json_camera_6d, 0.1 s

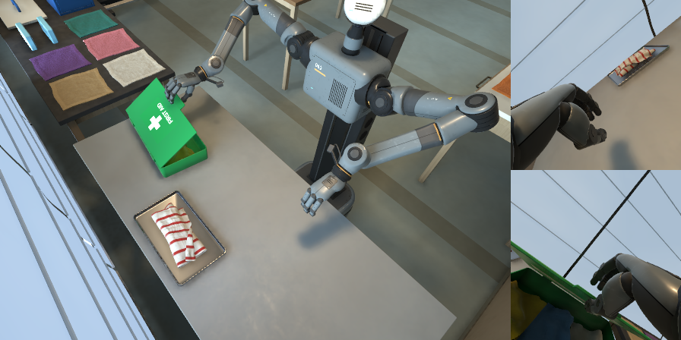R -329 -289 1339, -53 74 42, -65 -3 -76, 28, tips 17 24 124, 26 69 125, 6 69 125, -15 70 121. L 188 114 1079, -19 69 70, 76 -35 54, 26, tips 17 -26 123, 25 -68 124, 6 -68 124, -14 -68 121. Base. Camera 1106, 3 -60 -80
{"right": {"position": [-0.329, -0.289, 1.339], "rotation": [0.548, 0.676, -0.494, -0.650, -0.028, -0.759], "gripper": 0.028, "thumb": [0.017, 0.024, 0.124], "index": [0.026, 0.069, 0.125], "middle": [0.006, 0.069, 0.125], "ring": [-0.015, 0.070, 0.121]}, "left": {"position": [0.188, 0.114, 1.079], "rotation": [-0.618, -0.639, 0.458, 0.764, -0.349, 0.543], "gripper": 0.026, "thumb": [0.017, -0.026, 0.123], "index": [0.025, -0.068, 0.124], "middle": [0.006, -0.068, 0.124], "ring": [-0.014, -0.068, 0.121]}, "base": [0.000, 0.000, 0.000]}

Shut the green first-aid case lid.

{"right": {"position": [-0.328, -0.289, 1.340], "rotation": [0.547, 0.675, -0.494, -0.651, -0.028, -0.758], "gripper": 0.027, "thumb": [0.017, 0.025, 0.124], "index": [0.026, 0.070, 0.125], "middle": [0.006, 0.069, 0.125], "ring": [-0.014, 0.070, 0.121]}, "left": {"position": [0.188, 0.114, 1.079], "rotation": [-0.618, -0.639, 0.458, 0.764, -0.349, 0.543], "gripper": 0.026, "thumb": [0.017, -0.026, 0.123], "index": [0.026, -0.069, 0.124], "middle": [0.006, -0.069, 0.124], "ring": [-0.014, -0.068, 0.121]}, "base": [0.000, 0.000, 0.000]}
